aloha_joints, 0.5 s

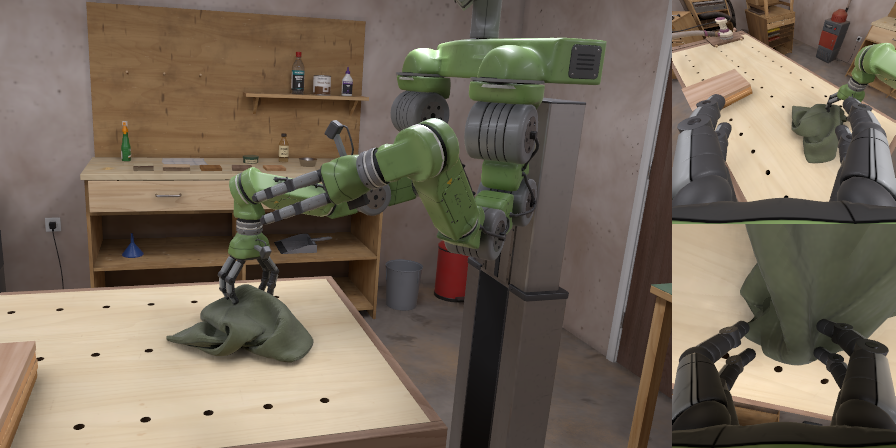R joints -12 -9 77 35 46 -128 37, 520 -102 952, 0 -1 -100, 93 36 0, 75, tips 18 -46 147, 18 44 146, -18 45 146, -18 -44 146. L joints 41 -30 96 65 112 -126 85, 505 268 1260, 68 -61 -42, -67 -75 0, 126, tips 18 74 147, 18 -74 147, -18 -74 147, -18 74 147. Torso joints 785. Base. Camera 700 1227 1478, -27 -93 -25, -96 27 5
[0.720, -0.523, 1.682, 1.138, 1.947, -2.205, 1.492, 1.00, 0.018, 0.074, 0.147, 0.018, -0.074, 0.147, -0.018, -0.074, 0.147, -0.018, 0.074, 0.147, -0.215, -0.155, 1.336, 0.606, 0.796, -2.239, 0.648, 0.59, 0.018, -0.046, 0.147, 0.018, 0.044, 0.146, -0.018, 0.045, 0.146, -0.018, -0.044, 0.146, 0.785, 0.000, 0.000, 0.000]

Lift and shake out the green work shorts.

[0.721, -0.523, 1.682, 1.138, 1.947, -2.205, 1.492, 1.00, 0.018, 0.074, 0.147, 0.018, -0.074, 0.147, -0.018, -0.074, 0.147, -0.018, 0.074, 0.147, -0.214, -0.159, 1.334, 0.609, 0.794, -2.234, 0.646, 0.47, 0.018, -0.038, 0.147, 0.018, 0.036, 0.146, -0.018, 0.036, 0.146, -0.018, -0.035, 0.146, 0.785, 0.000, 0.000, 0.000]
